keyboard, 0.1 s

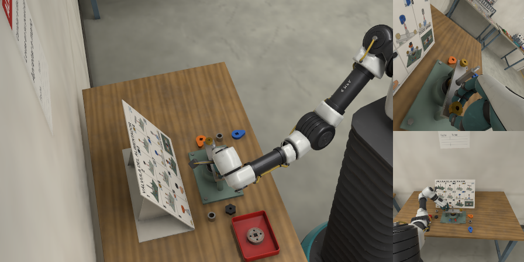R 2 1450 1107, 0 100 1, -8 -1 100, 18, tips 15 31 124, 24 63 125, 6 64 124, -10 43 56, -22 42 51. Base. Camera 1562, -4 74 67, 100 5 0

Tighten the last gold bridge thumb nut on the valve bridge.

> q4 x1 thumb -1 -8 2 index 1 4 1 middle 0 5 1
